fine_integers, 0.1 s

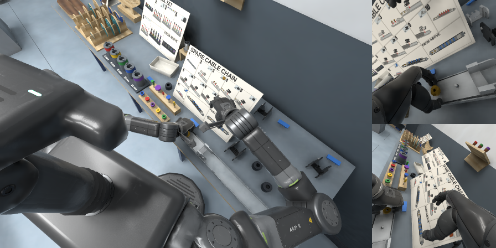R 410 -79 208, 14 11 -98, 76 63 17, 76, tips 15 1 124, 24 92 126, 7 92 125, -10 41 66, -22 39 60. L 350 29 29, 0 0 -100, -100 7 0, 41, tips 15 -19 124, 23 -74 125, 6 -75 125, -10 -40 66, -21 -39 60. Base. Camera 48 -164 817, 39 25 -88, 49 -87 -3
40982,-7935,20821,12937,27655,2373,7624,1475,78,12421,2410,9218,12571,682,9187,12500,-981,4062,6574,-2152,3946,5956,35026,2879,2863,21367,-23015,-62,4052,1517,-1898,12432,2339,-7418,12538,618,-7482,12519,-983,-4046,6589,-2107,-3908,5959,0,0,0

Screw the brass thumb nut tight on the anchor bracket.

40972,-7955,20811,12938,27657,2363,7657,1459,89,12422,2408,9233,12569,680,9196,12502,-982,4062,6577,-2133,3947,5968,35074,2848,2880,21372,-23006,-64,3810,1524,-2152,12433,2339,-7177,12539,617,-7240,12522,-986,-4045,6523,-2080,-3911,5975,1,4,-1
